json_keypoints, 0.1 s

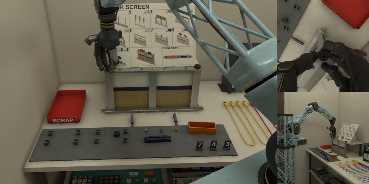R 917 70 241, 7 1 -100, 99 11 7, 26, tips 0 -23 177, 30 10 178, 0 27 179, -30 7 179. Base. Camera -116 449 761, 76 -39 -52, -46 -89 -1
{"arm": {"points": [908.4, 69.1, 361.1, 893.8, 67.7, 239.7, 939.8, 72.6, 243.0], "thumb": [0.0, -22.8, 176.5], "index": [30.3, 10.0, 178.0], "middle": [0.0, 26.9, 178.6], "ring": [-30.3, 7.1, 178.6]}, "base": [0.0, 0.0, 0.000]}

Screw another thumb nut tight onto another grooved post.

{"arm": {"points": [908.4, 69.3, 361.2, 900.2, 68.6, 240.3, 933.4, 72.2, 242.7], "thumb": [0.0, -9.8, 172.0], "index": [30.3, 6.0, 176.0], "middle": [0.0, 19.9, 176.6], "ring": [-30.3, 1.7, 176.1]}}
